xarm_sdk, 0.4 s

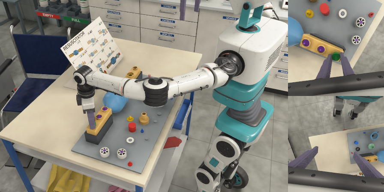R 425 -111 384, 0 0 -100, 0 100 0, 128. L 444 604 113, 0 0 -100, -78 63 0, 29. Base. Camera -293 1119 984, 50 -59 -64, -77 -64 -1
right.set_servo_cartesian([425.4, -110.8, 383.6, 179.9, 0.1, 179.9])
right.set_gripper_position(850)
left.set_servo_cartesian([444.4, 604.2, 112.5, 179.9, 0.1, -128.8])
left.set_gripper_position(192)
base.move(0.0, 0.0, 0.0)

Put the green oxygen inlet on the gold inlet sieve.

right.set_servo_cartesian([425.9, -111.0, 383.4, 179.9, 0.1, 179.9])
left.set_servo_cartesian([444.4, 602.8, 110.6, 179.9, 0.1, -86.5])
left.set_gripper_position(292)
base.move(-0.2, 0.0, 0.0)
